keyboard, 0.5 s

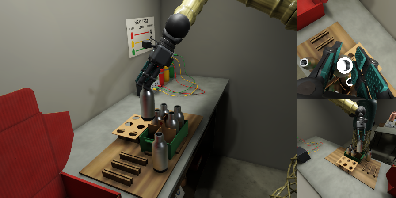R -32 240 746, -57 82 -9, -15 0 99, 30. Camera 555, -2 39 92, 100 6 0

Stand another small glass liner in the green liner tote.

> d6 f10 x8
